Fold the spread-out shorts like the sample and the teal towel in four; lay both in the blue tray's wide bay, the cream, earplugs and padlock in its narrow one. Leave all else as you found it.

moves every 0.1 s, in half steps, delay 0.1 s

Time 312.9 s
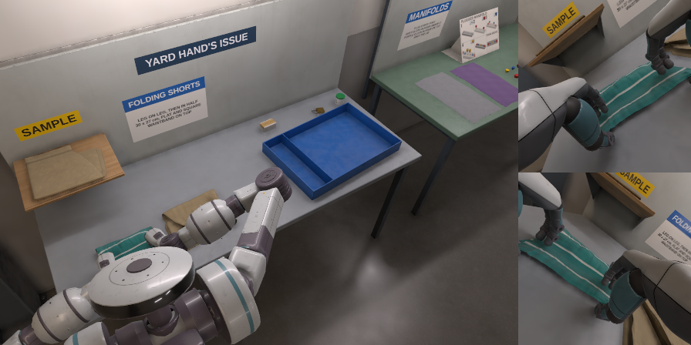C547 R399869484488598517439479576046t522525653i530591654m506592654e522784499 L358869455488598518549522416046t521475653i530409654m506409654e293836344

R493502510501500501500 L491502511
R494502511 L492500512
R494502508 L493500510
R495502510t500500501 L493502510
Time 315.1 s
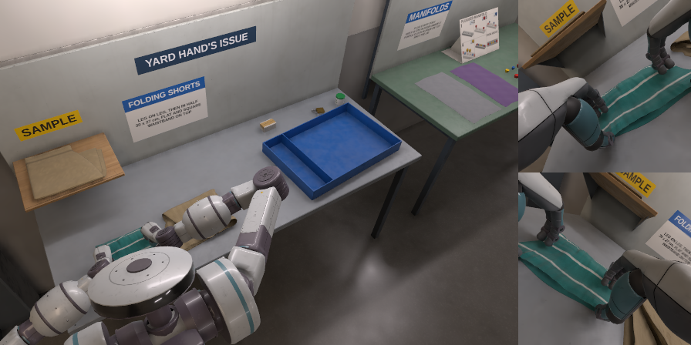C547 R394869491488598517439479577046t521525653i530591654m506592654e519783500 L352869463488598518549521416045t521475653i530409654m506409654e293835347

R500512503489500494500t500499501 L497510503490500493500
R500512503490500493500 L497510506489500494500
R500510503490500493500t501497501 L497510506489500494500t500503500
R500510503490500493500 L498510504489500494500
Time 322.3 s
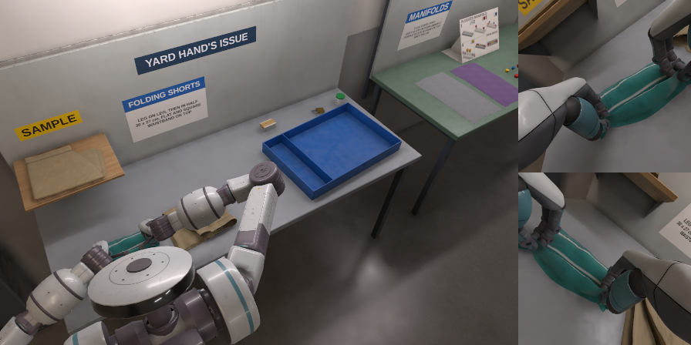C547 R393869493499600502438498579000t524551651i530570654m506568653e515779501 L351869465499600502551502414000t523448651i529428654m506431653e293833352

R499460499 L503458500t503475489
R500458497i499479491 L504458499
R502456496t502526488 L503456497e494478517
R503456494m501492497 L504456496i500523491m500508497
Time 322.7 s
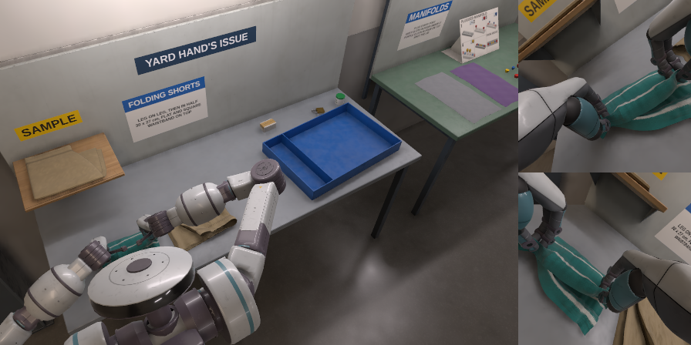C547 R393861492499600502438498579000t524552651i532571654m506567652e516775501 L351861465499600502551502414000t523448651i529428654m506431653e293831354

R505456493e504472496 L506456495
R506460492e504472496 L507460493t503474489
R505464490 L506462492t503473488i501524490
R505470490t501526488 L507470490497500500500m501507496
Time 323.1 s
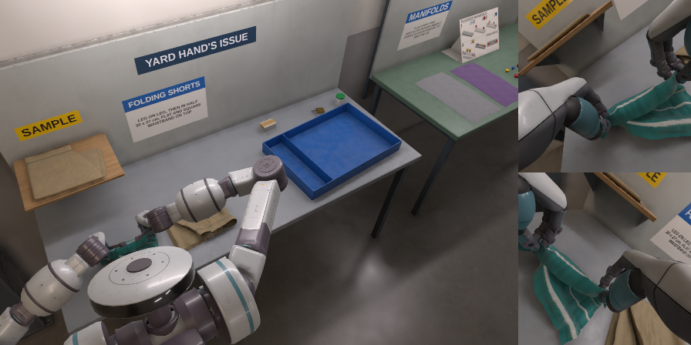C547 R394852491499600502438498579000t524553651i533570654m506564651e518770500 L353853464499600502551502414000t523448651i528428655m506432653e291827357

R505470493 L505470493m501508496
R504480496i496478491 L504480496
R503490497
L501498499
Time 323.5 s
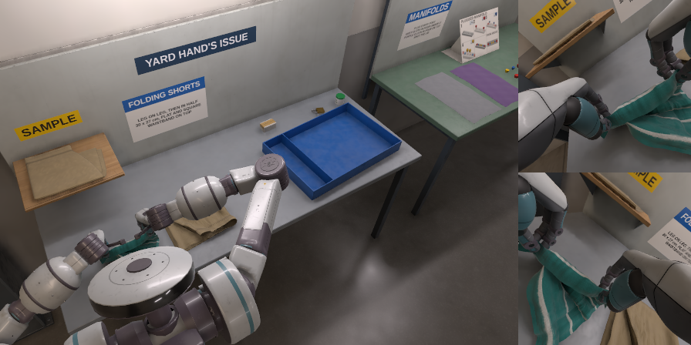C547 R395847490499600502438498579000t524553651i531571654m506564652e520767500 L354847463499600501551502414000t524448651i531428655m506433653e291825359

Rm500495498
hold
Rt503527488
Ri499477491
hold
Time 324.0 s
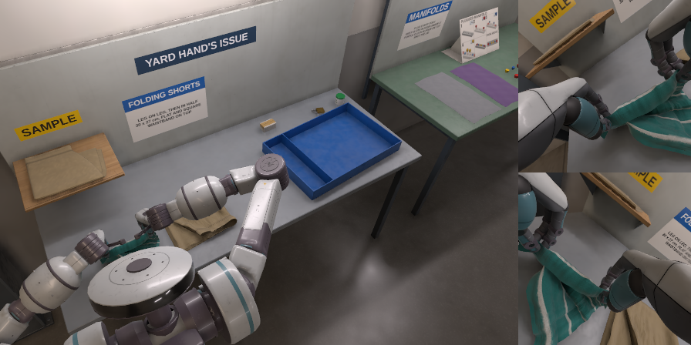C547 R395847489499600502438498579000t523553651i530571655m505563652e520767500 L354847463499600501551502414000t524448651i531428655m506433653e291825359

Rt502528487i497476490m501494497
Ri494478490
hold
Ri503475489
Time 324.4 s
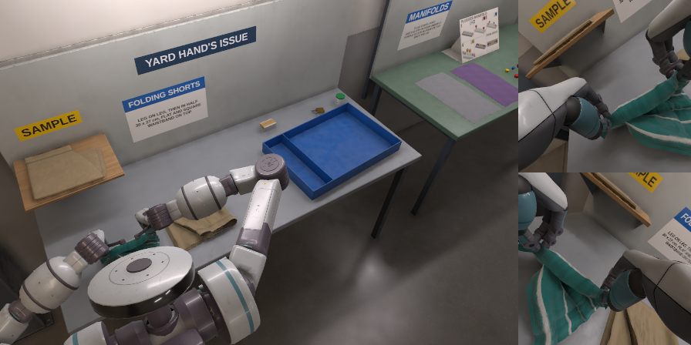C547 R395847489499600502438498579000t521553652i526571655m505564652e520767500 L354847463499600501551502414000t524448651i531428655m506433653e291825359

hold
hold
Ri505475490
hold
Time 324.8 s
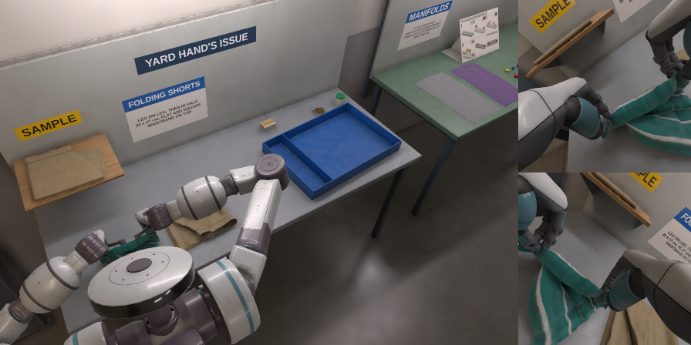C547 R395847489499600502438498579000t521552652i524571655m505563652e520767500 L354847463499600501551502414000t524448651i531428655m506433653e291825359

hold
Ri499475489
hold
Rt502529487
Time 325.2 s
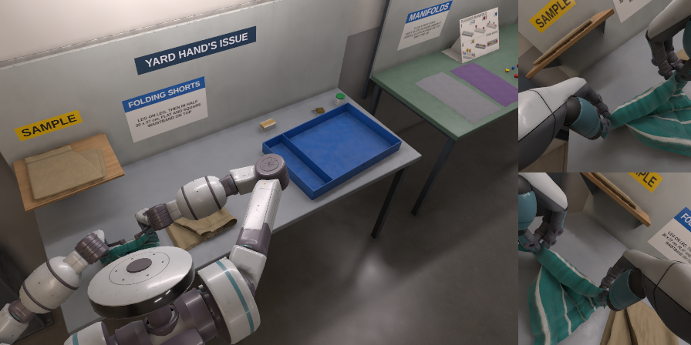C547 R395847489499600502438498579000t523553652i528571655m506562651e520767500 L354847463499600501551502414000t524448651i531428655m506433653e291825359

Rm501495498
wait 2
Rt503529486
Rm500494497 B499500500
B491503500
B477508500
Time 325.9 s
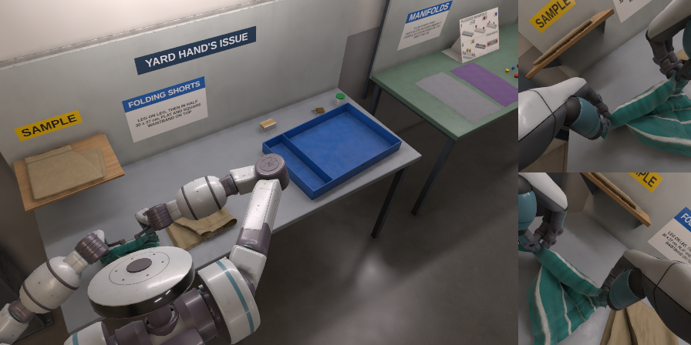C547 R395847489499600502438498579000t523553652i525571655m506562652e520767499 L354847463499600501551502414000t524448651i531428655m506433653e291825359

B465513500
Ri504474489 B464513500
B474510500
hold
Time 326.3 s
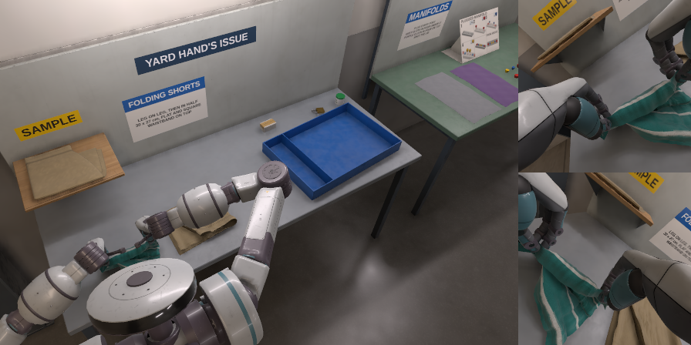C547 R397847478499600502438498579000t522553652i525571655m505562651e522767488 L356847451499600501551501414000t524448651i531428655m506433653e293825348

hold
hold
hold
hold
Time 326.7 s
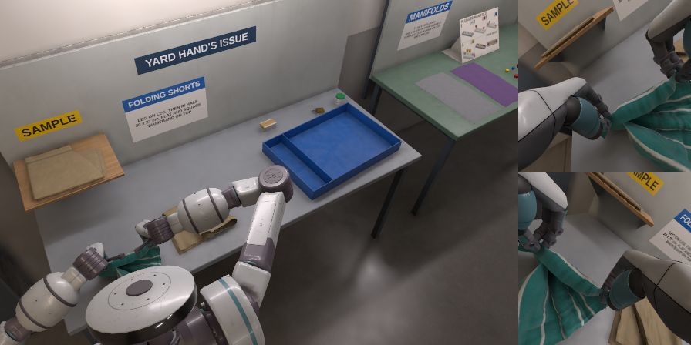C547 R397848476499600502438498579000t522553652i524571655m505562651e523767485 L356848449499600501551501414000t524448651i531428655m506433653e294825344

hold
hold
hold
hold
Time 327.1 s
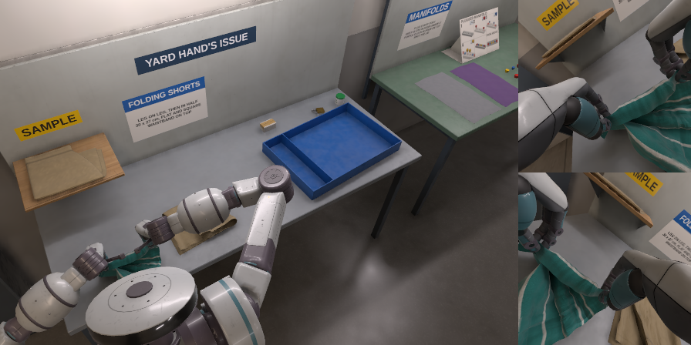C547 R398847475499600502438498579000t522553652i525571655m505562651e523767485 L357847448499600501551502414000t524448651i531428655m506433653e294825344

hold
hold
hold
hold
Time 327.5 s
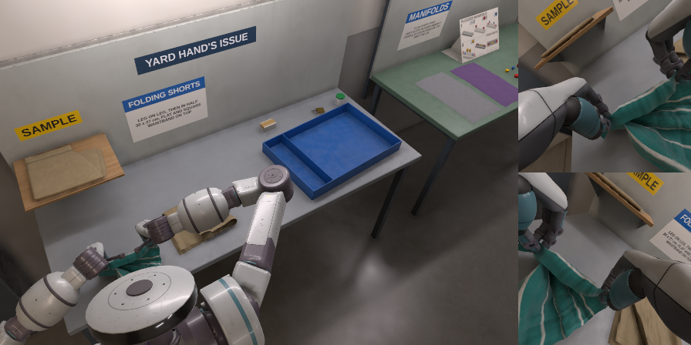C547 R397847475499600502438498579000t522553652i525571655m505562651e523767485 L357847448499600501551502414000t524448651i531428655m506433653e294825345

R495492510501500501500 L494492508503500503500
R488482516506500503500 L489482515507500505500
R485474522507500505500 L486474521508500506500
R483474523507500505500 L483474523508500506500
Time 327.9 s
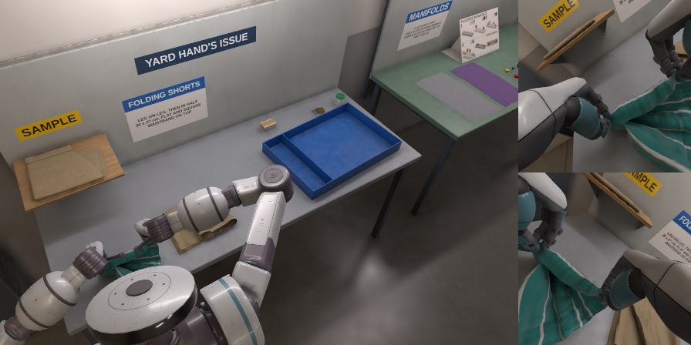C547 R396846477498600503438496579000t522553652i525571655m505562651e523766485 L355846450497600503551504414000t524448651i531428655m506433653e294824345

R483474526507500505500 L482472528511500506500
R480474529507500505500 L482474528511500506500
R479476530508500506500 L480478529511500506500
R477478532508500506500 L479480530511500509500
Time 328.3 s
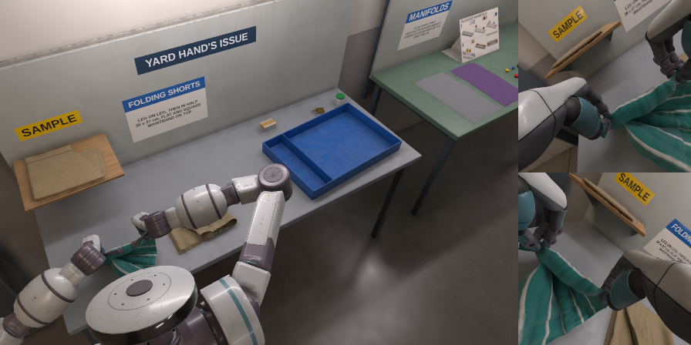C547 R393840482495600508438491578000t522553652i525571655m505562651e522765485 L352840455493599510550512414000t524448651i531428655m506433653e293823346

R475484534510500507500e489494502 L476484536514500509500e497490503
R471488540510500507500 L473486541514500509500
R467490547510500507500 L467490547514500509500
R465492554510500507500 L464492552515500511500
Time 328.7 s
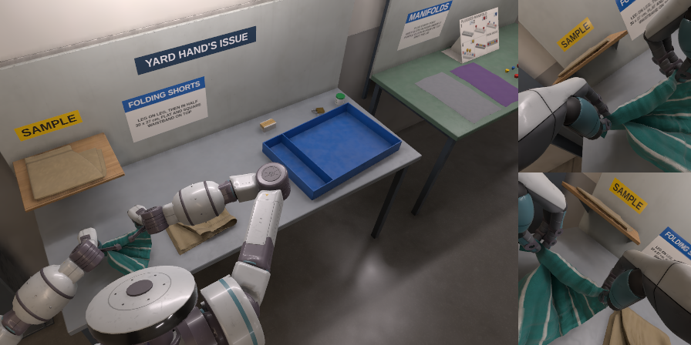C547 R388837489491599514439483577000t522553652i525571655m505562651e520764486 L347837462487598517550521416000t524448651i531428655m506433653e293821347

R464492555512500508500 L462494554517500509500
R465494551512500508500 L465494551517500509500e501500501
R473496539512500508500 L474496537518500511500e500502497
R483498526511500509500 L483498526515500511500
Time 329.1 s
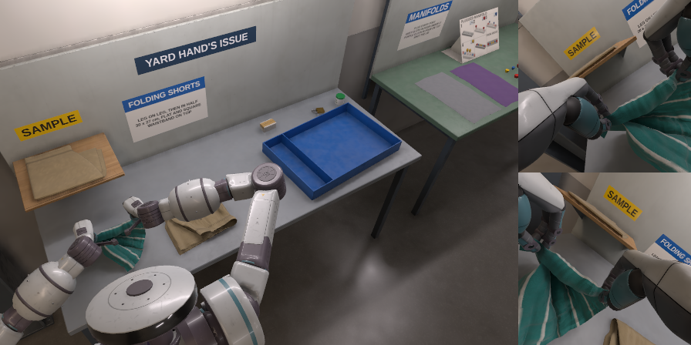C547 R380835500486597521440475576000t522553652i525571655m505562651e516766487 L339835473481595527548533418000t524448651i531428655m506433653e293822348

R493500510 L494502511510500507500
L498498504506500503500
hold
hold
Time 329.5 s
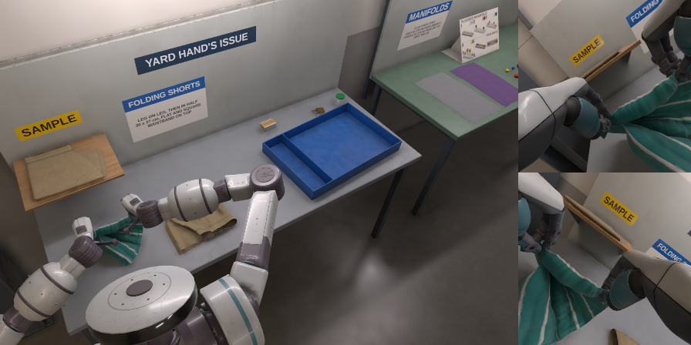C547 R378835504483595525441469575000t522553652i525571655m505562651e515767487 L337835477476591533546541421000t524448651i531428655m506433653e293822348

hold
hold
R501500501
R500506500 L501504499
R499516499503500500500 L500514497501500501500
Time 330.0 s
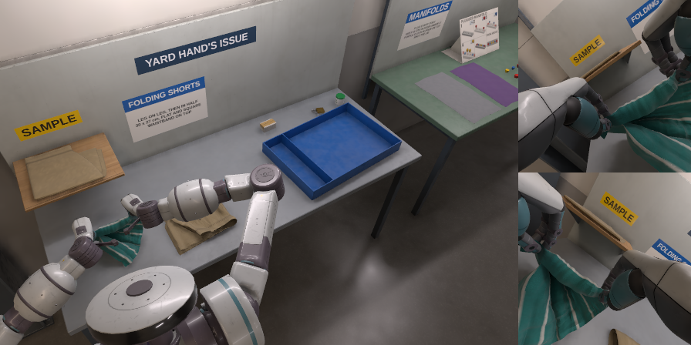C547 R378835503483595525441469575000t522553652i525571655m505562651e515768487 L337835477476591534546541421000t524448651i531428655m506433653e293822348

R500530494504500502500 L499528493
R502540490e497518503 L500540489504500502500
R502544485503500503500 L502546485504500502500e501518472
R501542480 L502546482504500502500
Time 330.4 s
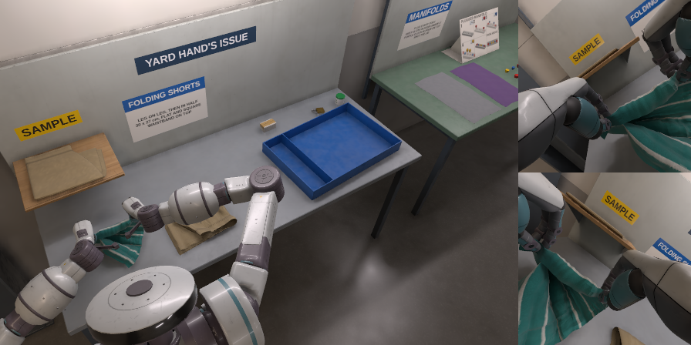C547 R378840503482595527441468574000t522553652i525571655m505562651e515770487 L337840476476591535546542422000t524448651i531428655m506433653e294825345

R501538477 L499538479503500503500
R504540475 L504540475500500500500
R505532473 L505532473499500499500
R507530469499500499500 L506530468496500498500
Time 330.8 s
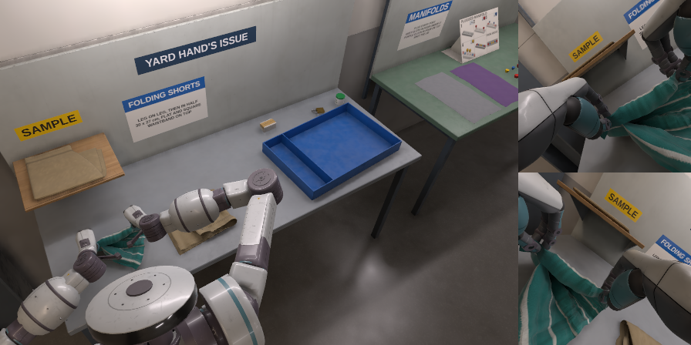C547 R378848498481594528441467574000t522553652i525571655m505562651e513775488 L337848472475590537545544423000t524448651i531428655m506433653e294829339

R507528463 L509528462
R507528461497500497500 L509528459496500498500e494502470
R510526461 L510526461e494500470
R509522462 L507522463497500497500
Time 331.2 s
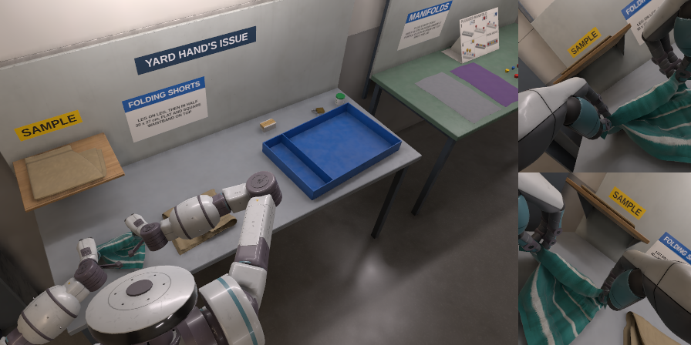C547 R380854492482595527441468574000t522553652i525571655m505562651e512779488 L339854464476591535545542422000t524448651i531428655m506433653e294830334

R510520464496500498500 L509518465496500496500
R509518465494500497500 L509516465493500495500
R508514468494500497500 L507516466493500495500
R508514468494500497500 L508514468493500495500
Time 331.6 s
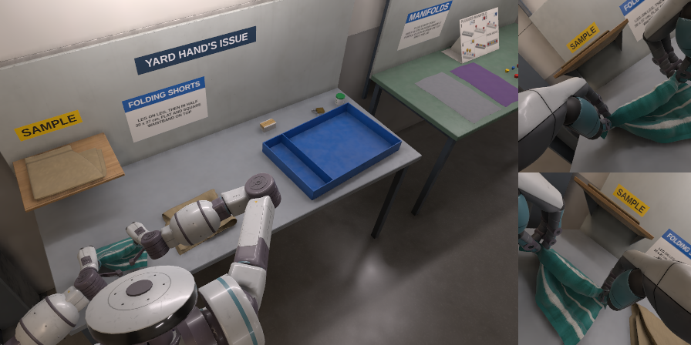C547 R382858484483595525441470575000t522553652i525571655m505562651e511781488 L341858457478592532546539421000t524448651i531428655m506433653e293830328

R507514469494500497500 L507512469493500495500
R507512469495500494500 L507512472490500495500
R508512471495500494500 L507512472490500495500e492490488
R507510472494500497500e490500501 L507510472493500495500
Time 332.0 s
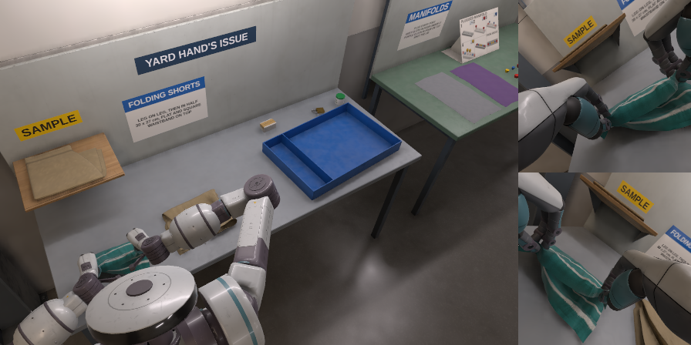C547 R384861478486597521440474576000t522553652i525571655m505562651e510783488 L343860451481594528547534419000t524448651i531428655m506433653e293830324

R508510473494500497500e493498501 L507508472493500495500
R507506475 L507506475493500495500
R507504475497500497500 L507504478493500495500
R507506478494500497500 L507506478494500497500
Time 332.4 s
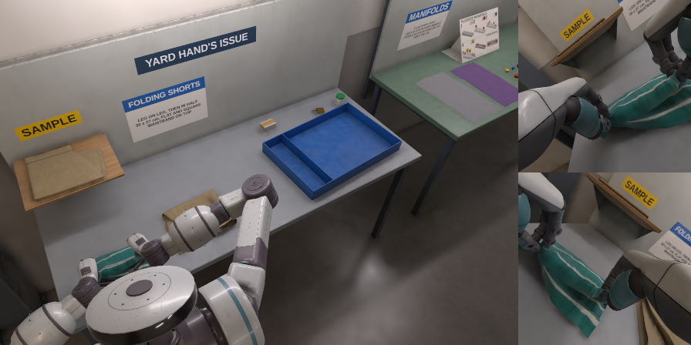C547 R385862472488598518439478576000t522553652i525571655m505562651e509782488 L344862445484596523548528417000t524448651i531428655m506433653e292829322

R505504479 L505504479494500497500
R506504480497500497500 L506504480496500496500
R505502485 L505502485497500497500
R503500492499500499500
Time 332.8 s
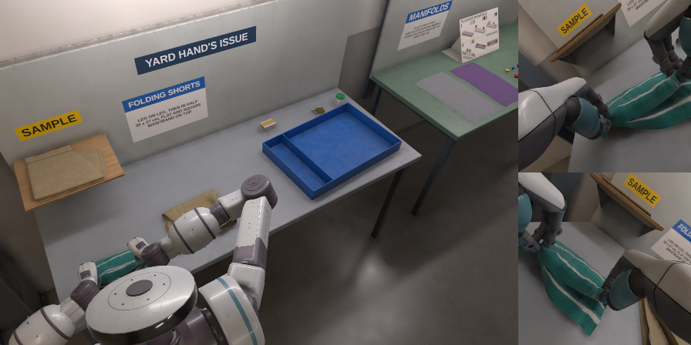C547 R386863468489598516439481577000t522553652i525571655m505562651e508783489 L345863441486597520549524416000t524448651i531428655m506433653e291828319

hold
hold
hold
R502500496497502500500 L500500500496502498500
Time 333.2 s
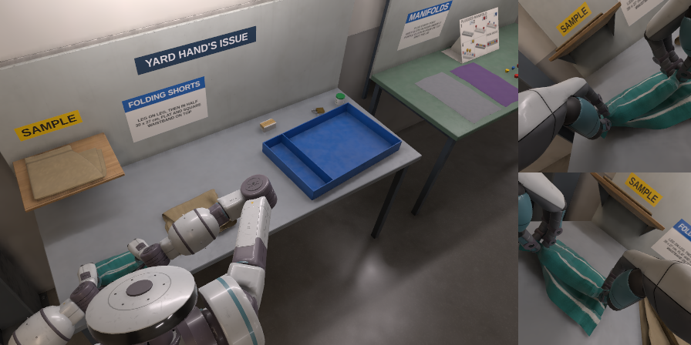C547 R387863467490598515439482577000t522553652i525571655m505562651e508783489 L346863440486597519549524416000t524448651i531428655m506433653e291828319

R503502492496506498500 L501498499494504497500
R506502486494508497500 L501498499492506494500
R508502485494508497500 L501500499490508495500
R508500482493508495500 L499500499489508494500
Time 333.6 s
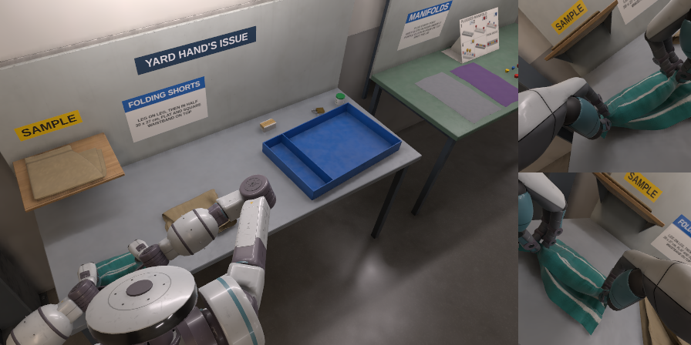C547 R388864465492599513442485580000t522553652i525571655m505562651e507784489 L346863439489598516547519414000t524448651i531428655m506433653e291827319

R509502481493510495500 L500500500489508494500
R508500479493512495500 L500498500488508492500
R511502479490512495500 L501500499488510492500
R509502481490510495500 L500500497488510492500
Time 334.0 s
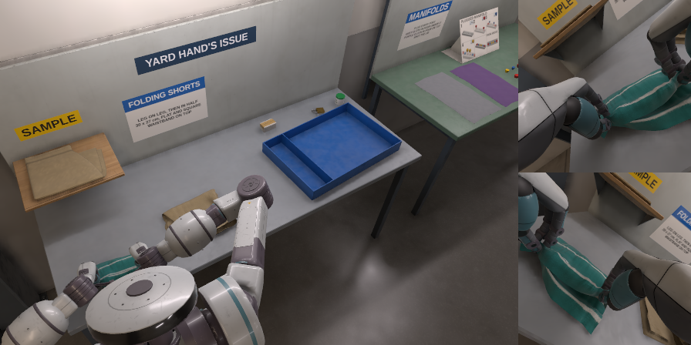C547 R390864461495600509447490584000t523553652i525571655m505562651e504784489 L346863439494600508542510410000t524448651i531428655m506433653e290825319

R511502482492510494500e486496502 L501500499488510492500e493480507
R509502481493510495500e483496502 L503498500488508492500t501473487
R508500482493510495500 L501498499489508494500
R506502486494508497500 L501498499490506495500
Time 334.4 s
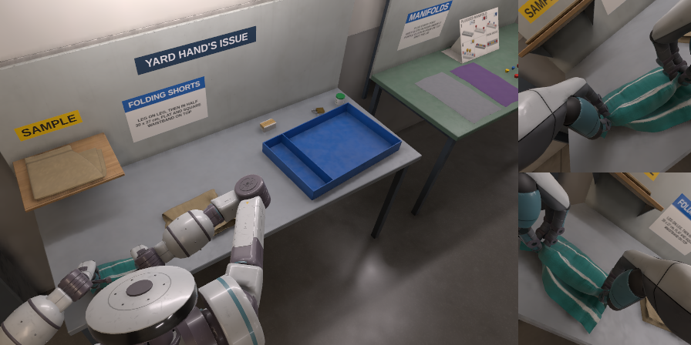C547 R392864456498600503453497588000t523553652i525571655m505562651e502784489 L347864438499600500537500407000t524448651i531429655m506433653e288821321

R506500489494506497500 L500498500493506495500
hold
hold
hold
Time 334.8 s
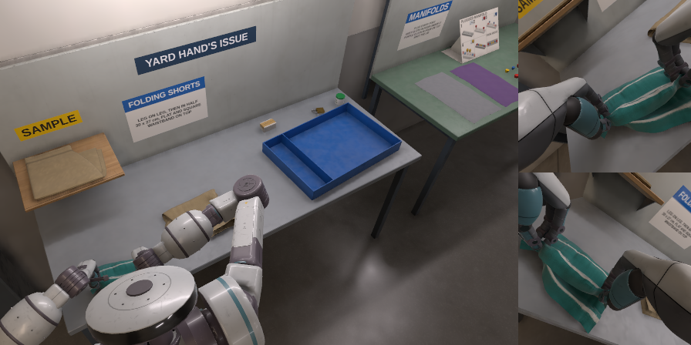C547 R393864454500600500456500590000t523553652i525571655m505562651e500785489 L347863438502600496534495406000t524448651i531429655m506433653e288820321

R497500506501500501500
R494500511501498501500 L499502501501498501500
R492500515504498502500 L497502503501496501500
R491500517504496502500 L497500503503494503500
R491500517506496503500 L497500503504494502500
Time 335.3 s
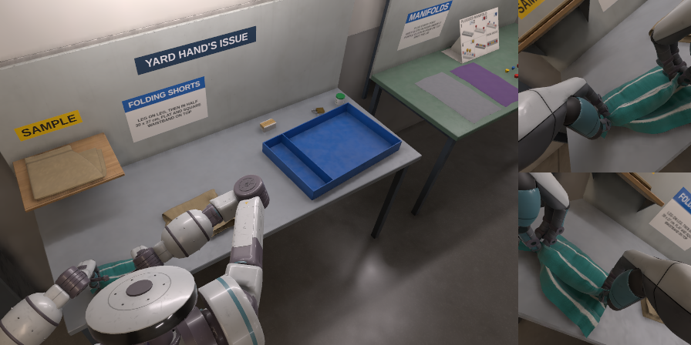C547 R392864456499600501455499589000t523553652i525571655m505562651e501784489 L347864438501600496535496406000t524448651i531429655m506433653e288820322

R489500518506496503500 L498500504504494502500
R489500518506494503500 L497500506504494502500
R489500521506494503500 L495500507504494502500
R489500521506494503500 L495500507504494502500
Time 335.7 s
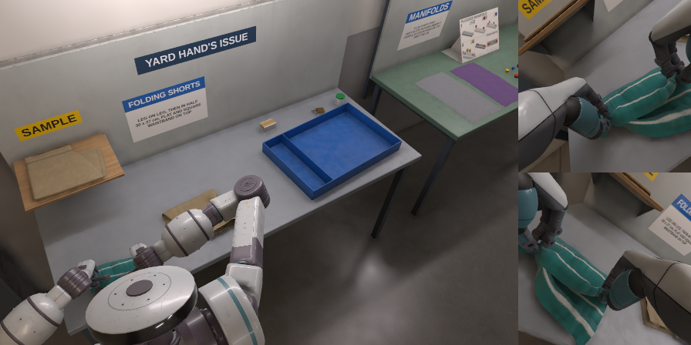C547 R390864460497600505453495588000t523553652i525571655m505562651e501784489 L346863439500600499539499408000t524448651i531429655m506433653e288821322

R489500521506494503500 L495500507506494503500
R488500519507494505500 L494500508506492503500
R491500519506494503500 L494502508504492502500
R489502518501496501500 L494502508501494501500
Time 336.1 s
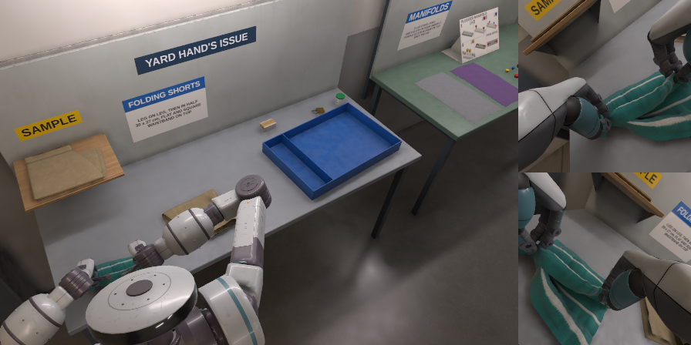C547 R388864464495600509449490586000t523553652i525571655m505562651e503784489 L345863440499600503543503410000t524448651i531429655m506433653e289823322

R489504518497496500500 L494504508501494501500
R489506518494496497500 L493510510500494500500
R491508517494496497500 L494514511
R492510515494496497500 L495518510497496500500
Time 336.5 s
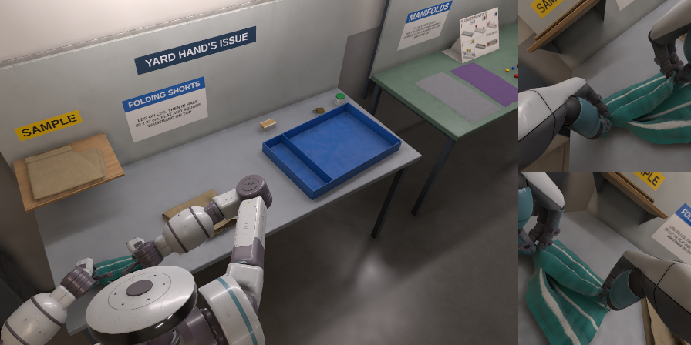C547 R385865468495600508446491584000t523553652i525571655m505562651e503784489 L344864442498600503547504412000t524448651i531429655m506433653e290824324

R494514511494498497500 L494518508
R495512510494498497500 L494516508499496499500
R494510508494498497500 L494514505
L497508503
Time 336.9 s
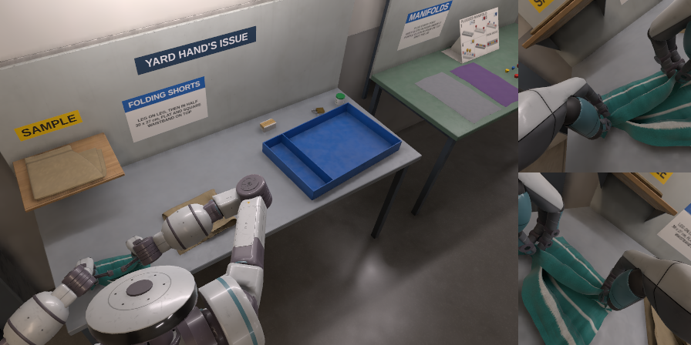C547 R384868470497600504445496583000t523553652i525571655m505562651e503784489 L342868444498600502549503413000t524448651i531429655m506433653e290826325

R499502501 L499504501
hold
hold
R503496494500502500500 L500500500500502500500
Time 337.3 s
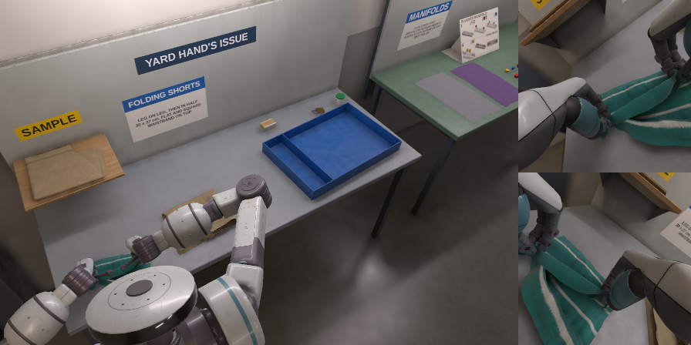C547 R384868471498600502444497583000t523553652i525571655m505562651e503784489 L342869445499600502549502413000t524448651i531429655m506433653e291826325

R506492489500506500500e493490501 L500500500500506500500
R508488482499510499500e489490502 L500500500500508500500
R508488479499510499500 L500500500500508500500e493488495
R508490479499512499500 L500500500500510500500
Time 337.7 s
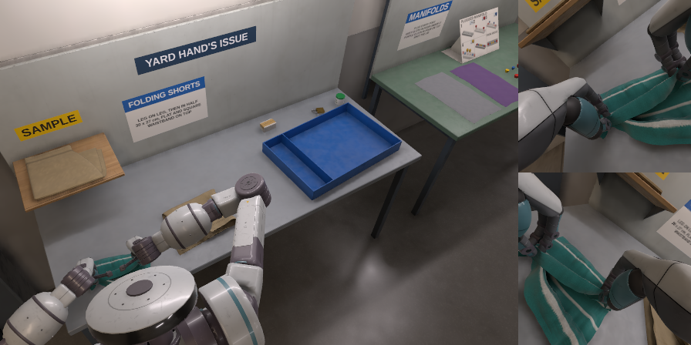C547 R385866468499600502448498585000t523553652i525571655m505562651e502782489 L342869445499600502546502411000t524448651i531429655m506433653e290826324

R508490479499514499500 L500498500500512500500
R508492476499514499500 L501500499500512500500
R508494476499514499500 L500500500500512500500
R509496478499514499500 L500500500500514500500
